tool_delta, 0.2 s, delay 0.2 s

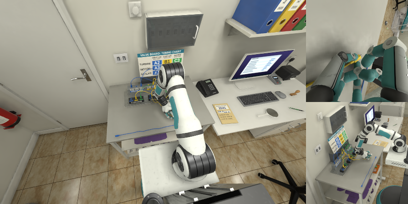R 188 873 482, 58 71 -41, -37 -22 -90, 18, tips 0 -9 146, 26 -8 108, 16 21 108, -8 12 146, 20 7 93. Base. Camera 1732, 0 81 59, 100 0 0

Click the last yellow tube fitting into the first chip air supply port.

R500500500500500500483t500520488i500500500m500500500r509487492l499500501 B500500500
